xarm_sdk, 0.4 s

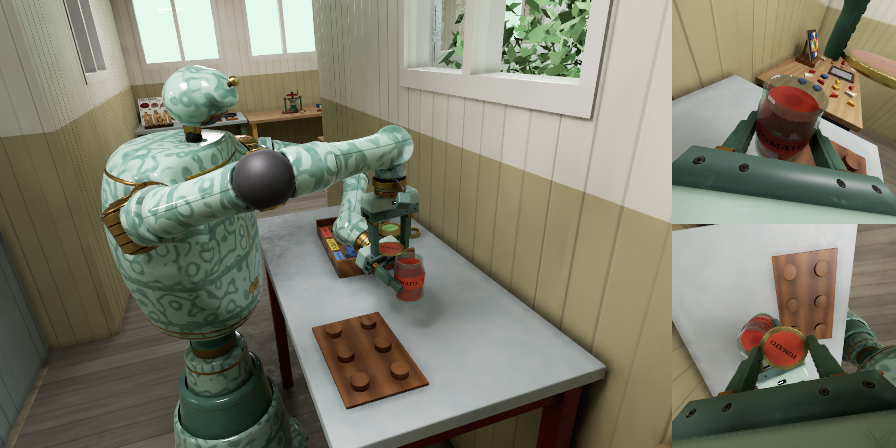R 510 -70 254, -1 1 -100, -81 -59 0, 62. L 548 -36 152, 74 -58 -35, -61 -79 0, 67. Base. Camera 588 -885 662, -21 89 -40, 98 20 -6
right.set_servo_cartesian([510.1, -69.6, 254.4, 179.9, 0.6, -54.1])
right.set_gripper_position(482)
left.set_servo_cartesian([548.4, -35.7, 152.1, 179.9, -69.7, -37.8])
left.set_gripper_position(515)
base.move(0.0, 0.0, 0.0)

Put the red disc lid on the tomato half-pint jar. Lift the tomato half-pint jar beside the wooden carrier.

right.set_servo_cartesian([518.3, -59.2, 263.1, 180.0, 0.4, -43.2])
right.set_gripper_position(413)
left.set_servo_cartesian([517.8, -56.9, 169.9, 179.6, -70.2, -42.1])
left.set_gripper_position(422)
